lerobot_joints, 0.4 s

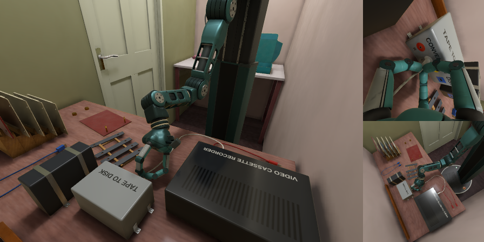R joints -6 21 81 40 -81 34, 636 152 43, 78 24 -58, 53 -74 40, 5, tips 0 -12 136, 7 4 135, -11 6 136. Torso joints 651. Base. Camera 792 463 438, -62 -59 -52, -70 72 1
{"j1.pos": -6.0, "j2.pos": 21.3, "j3.pos": 81.5, "j4.pos": 40.0, "j5.pos": -81.1, "j6.pos": 33.6, "grip.pos": 3, "thumb_x.pos": 0.0, "thumb_y.pos": -12.1, "thumb_z.pos": 135.9, "index_x.pos": 7.0, "index_y.pos": 4.0, "index_z.pos": 134.6, "middle_x.pos": -10.8, "middle_y.pos": 6.2, "middle_z.pos": 136.1, "t1.pos": 650.7, "forward.pos": 0.0, "left.pos": 0.0, "turn_left.pos": 0.0}

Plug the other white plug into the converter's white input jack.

{"j1.pos": -6.4, "j2.pos": 24.1, "j3.pos": 76.8, "j4.pos": 40.1, "j5.pos": -79.1, "j6.pos": 32.4, "grip.pos": 0, "thumb_x.pos": 0.0, "thumb_y.pos": -8.2, "thumb_z.pos": 134.0, "index_x.pos": 4.4, "index_y.pos": 2.9, "index_z.pos": 133.8, "middle_x.pos": -5.1, "middle_y.pos": 2.8, "middle_z.pos": 133.5, "t1.pos": 650.6, "forward.pos": 0.2, "left.pos": 0.0, "turn_left.pos": 0.0}
